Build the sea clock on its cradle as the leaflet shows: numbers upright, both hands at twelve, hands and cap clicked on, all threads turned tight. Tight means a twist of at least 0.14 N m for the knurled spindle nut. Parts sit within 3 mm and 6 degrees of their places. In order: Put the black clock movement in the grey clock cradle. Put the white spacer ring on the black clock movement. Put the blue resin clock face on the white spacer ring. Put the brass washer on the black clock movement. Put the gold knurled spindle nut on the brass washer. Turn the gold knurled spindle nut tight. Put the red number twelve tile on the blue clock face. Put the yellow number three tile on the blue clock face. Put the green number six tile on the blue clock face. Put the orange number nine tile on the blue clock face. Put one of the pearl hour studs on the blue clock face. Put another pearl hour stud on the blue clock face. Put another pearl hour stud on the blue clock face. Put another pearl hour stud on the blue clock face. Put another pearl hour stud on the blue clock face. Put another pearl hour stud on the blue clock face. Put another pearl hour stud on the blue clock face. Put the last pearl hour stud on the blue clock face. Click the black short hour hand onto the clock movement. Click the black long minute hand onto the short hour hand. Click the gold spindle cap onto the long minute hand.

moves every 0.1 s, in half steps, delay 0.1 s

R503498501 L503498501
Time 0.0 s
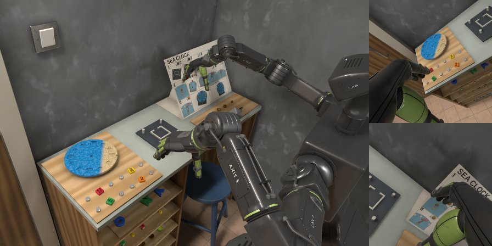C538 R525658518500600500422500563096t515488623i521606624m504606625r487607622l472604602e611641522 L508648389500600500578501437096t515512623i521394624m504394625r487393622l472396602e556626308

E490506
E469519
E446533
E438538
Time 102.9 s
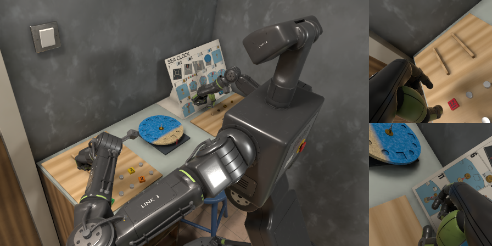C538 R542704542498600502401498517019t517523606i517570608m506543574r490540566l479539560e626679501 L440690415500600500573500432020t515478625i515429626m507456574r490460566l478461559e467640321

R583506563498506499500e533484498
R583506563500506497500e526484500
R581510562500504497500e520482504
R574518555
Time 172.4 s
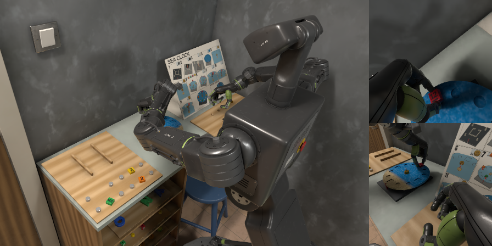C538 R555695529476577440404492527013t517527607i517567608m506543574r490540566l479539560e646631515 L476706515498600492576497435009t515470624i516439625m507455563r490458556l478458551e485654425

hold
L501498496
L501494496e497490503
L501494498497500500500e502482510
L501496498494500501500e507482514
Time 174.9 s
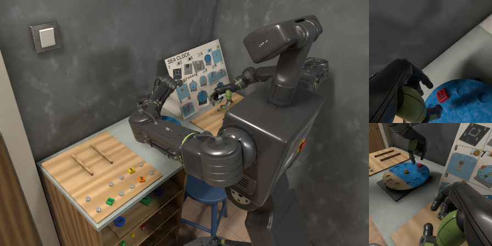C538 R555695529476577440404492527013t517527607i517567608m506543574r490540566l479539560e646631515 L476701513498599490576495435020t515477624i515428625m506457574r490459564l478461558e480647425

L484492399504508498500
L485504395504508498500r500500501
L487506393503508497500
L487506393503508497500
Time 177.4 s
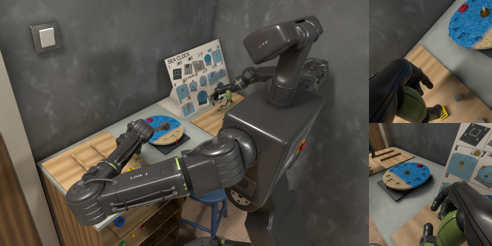C538 R555695529476577440404492527013t517527607i517567608m506543574r490540566l479539560e646632515 L466701448501600499554499416019t515477624i515429625m506457574r490459566l478461560e455648355

L511492556500534497500
L508492556501536498500e493486549
L508492556503536497500
L508492556503534497500
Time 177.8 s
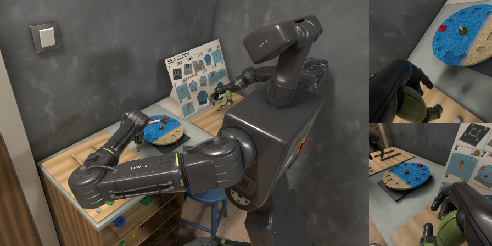C538 R555695529476577440404492527013t517527607i517567608m506543574r490540566l479539560e646632515 L468699463502600499527498404019t515477624i515429625m506457574r490459566l478461560e453646365

L510492557501534498500
L510492557501534498500
L508492556500534497500
L507492558500536497500
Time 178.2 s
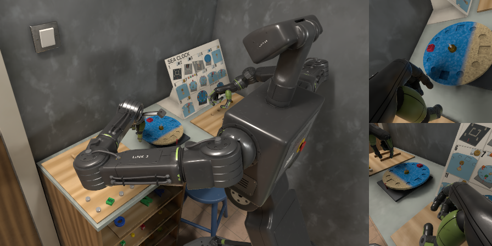C538 R555695529476577440404492527013t517527607i517567608m506543574r490540566l479539560e646632515 L471698476504600498501498400019t515477624i515429625m506457574r490459566l478461560e454645378

L507492558503536497500
L508492556503534497500
L508492556501534498500
L509492559501536498500
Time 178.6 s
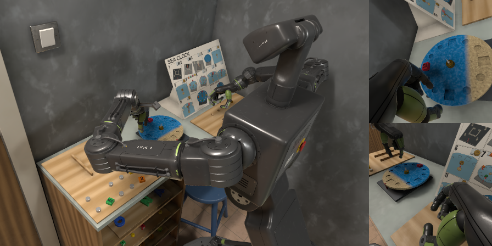C538 R555695529476577440404492527013t517527607i517567608m506543574r490540566l479539560e646631515 L472697489506600497475498403019t515477624i515429625m506457574r490459566l478461560e457645392

L509492559501536498500
L507492558501536498500
L507492555503532500500
L507496542502522501500
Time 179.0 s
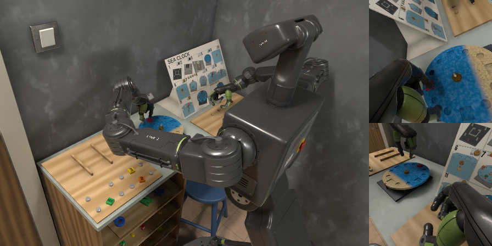C538 R555695529477577440404492527013t517527607i517567608m506543574r490540566l479539560e646631515 L474696502507600495450499413019t515477624i515429625m506457574r490459566l478461560e467644411

L504500527500512500500e544480557
L502502520500508500500e543478548
L501500521502506501500
L503500521502506501500
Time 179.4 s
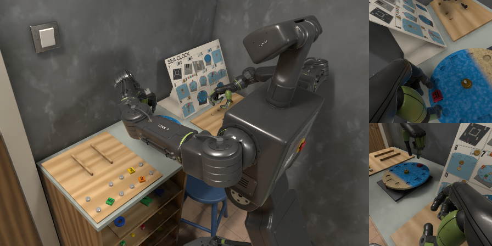C538 R555695529477577440404492527013t517527607i517567608m506543574r490540566l479539560e646631515 L476696510507600494440500420019t515477624i515429625m506457574r490459566l478461560e477640424

L505502509500506500500
L506500499
hold
hold
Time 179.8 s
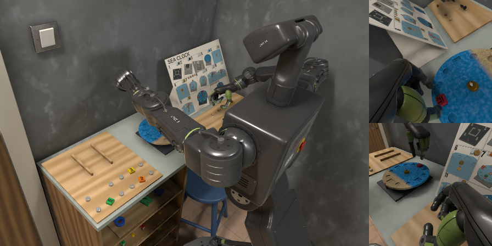C538 R555695529476577440404492527013t517527607i517567608m506543574r490540566l479539560e646631515 L477696513507600494436500423019t515477624i515429625m506457574r490459566l478461560e489637434

hold
hold
hold
hold
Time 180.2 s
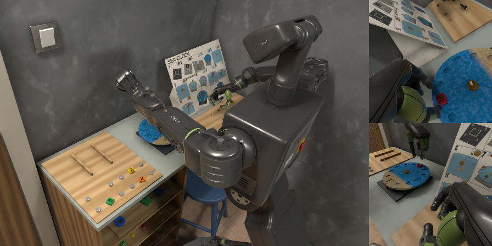C538 R555695529477577440404492527013t517527607i517567608m506543574r490540566l479539560e646631515 L476696513507600494437500423019t515477624i515429625m506457574r490459566l478461560e489636434

L502498494500492500500
L504498493499484502500
L502498488499482502500
L505498491500482500500
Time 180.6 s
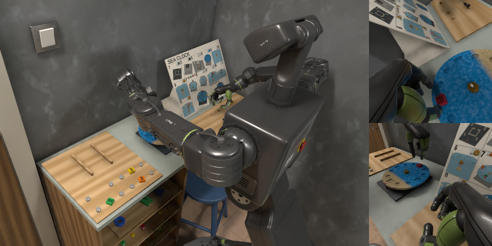C538 R555695529476577440404492527013t517527607i517567608m506543574r490540566l479539560e646631515 L476696513506600494441499419019t515477624i515429625m506457574r490459566l478461560e482639428

L506498492497476500500
L508498494496468502500
L509500492496462502500e469492469
L508500491496462502500
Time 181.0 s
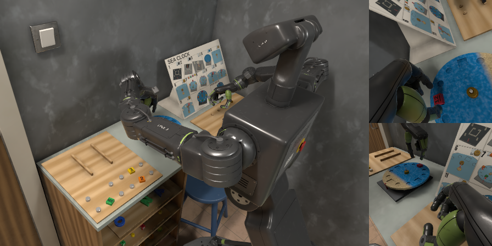C538 R555695529476577440404492527013t517527607i517567608m506543574r490540566l479539560e646631515 L477696512506600493457496410019t515477624i515429625m506457574r490459566l478461560e474641421

L504502493496462502500
L503504497496462502500
L501504498496460502500
L500504500496460502500
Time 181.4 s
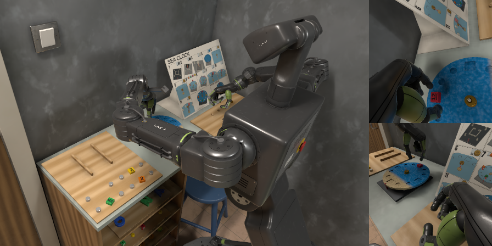C538 R555695529477577440404492527013t517527607i517567608m506543574r490540566l479539560e646631515 L478697511507599492484493401019t515477624i515429625m506457574r490459566l478461560e469638417

L497504500496462502500
L497502503496462502500
L497502503496462502500e510482513
L497504500496462502500
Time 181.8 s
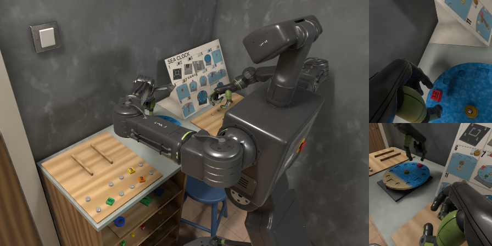C538 R555695529476577440404492527013t517527607i517567608m506543574r490540566l479539560e646631515 L478699512508599491514490401019t515477624i515429625m506457574r490459566l478461560e469635417

L497502500496462502500
L499504502495462503500
L497502503495462503500
L497502503497462503500e522518521
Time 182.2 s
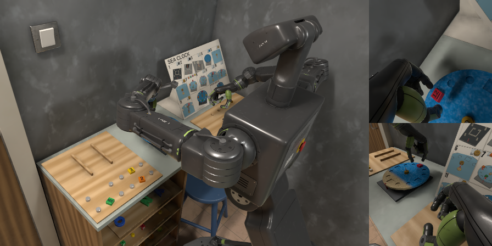C538 R555695529476577440404492527013t517527607i517567608m506543574r490540566l479539560e646631515 L477700513509599490541487410019t515477624i515429625m506457574r490459566l478461560e472633421

L495502503497462503500e524532517
L496504502496462502500e531534523
L496504502496462502500
L497506503496466502500
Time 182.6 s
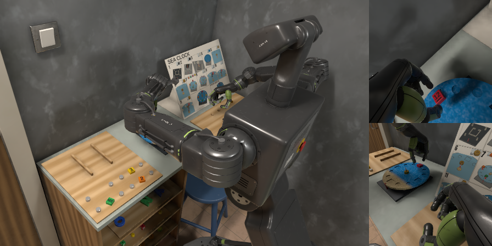C538 R555695529477577440404492527013t517527607i517567608m506543574r490540566l479539560e646631515 L476701514510599490565486426019t515477624i515429625m506457574r490459566l478461560e476638424

L497504500497478503500
hold
L498498496500498500500
hold
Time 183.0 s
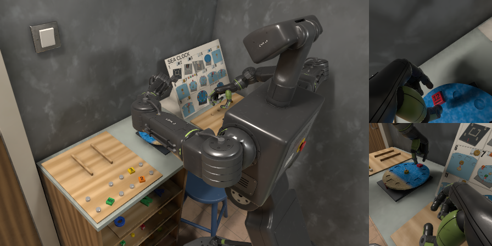C538 R555695529476577440404492527013t517527607i517567608m506543574r490540566l479539560e646631515 L476702515511599490577486438019t515477624i515429625m506457574r490459566l478461560e481639428

hold
Le507518501
L501496498e511534499
Le516542500
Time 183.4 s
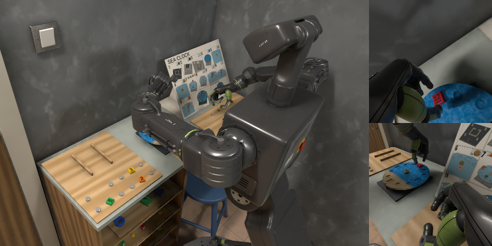C538 R555695529476577440404492527013t517527607i517567608m506543574r490540566l479539560e646631515 L476702515511599490577485438019t515477624i515429625m506457574r490459566l478461560e481640428

Le520544501
L500496497e523540501
L500496497502500501500e524540502
Le527538504
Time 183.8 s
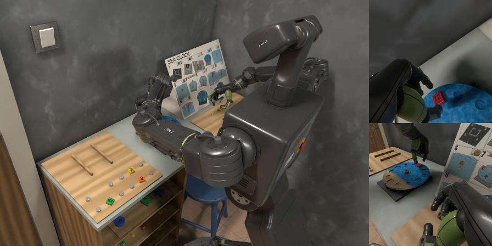C538 R555695529476577440404492527013t517527607i517567608m506543574r490540566l479539560e646631515 L476702515511599490577485438019t515477624i515429625m506457574r490459566l478461560e484649427

L500498497e529532508
Le533530507
Le535528508
L500496497e536524509
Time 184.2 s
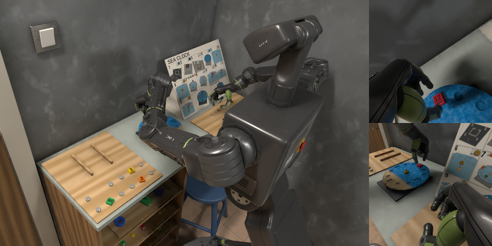C538 R555695529476577440404492527013t517527607i517567608m506543574r490540566l479539560e646631515 L476702515511599490577485438019t515477624i515429625m506457574r490459566l478461560e490657427

Le540522512
L500498497e538518510
Le523508506
hold
